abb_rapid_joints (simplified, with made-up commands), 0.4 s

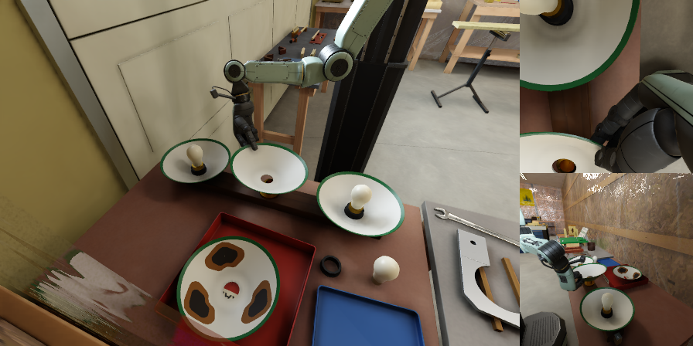R joints 66 17 77 26 -104 69, 401 -352 953, 61 67 -42, -27 -32 -91, 0, tips 17 46 148, 31 61 150, 7 63 150, -14 52 67. Torso joints 843. Base. Camera 1023 -114 1460, -69 -23 -69, -32 95 -1
MoveAbsJ [66.1,16.9,76.5,26.3,-103.7,69.4], v10, fine, tool0;
g_MoveTo 0.0;
Set_thumb [16.6,46.2,147.7];
Set_index [31.3,60.7,150.1];
Set_middle [6.9,62.8,149.7];
Set_ring [-14.3,51.7,66.9];
Set_torso [842.6];
Set_base [0.0,0.0,0.0];

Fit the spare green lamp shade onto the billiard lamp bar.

MoveAbsJ [66.5,17.4,73.7,27.0,-102.7,68.6], v30, fine, tool0;
g_MoveTo 0.4;
Set_thumb [22.6,83.2,129.7];
Set_index [27.3,46.8,144.1];
Set_middle [6.4,44.4,139.4];
Set_ring [-14.3,51.8,66.8];
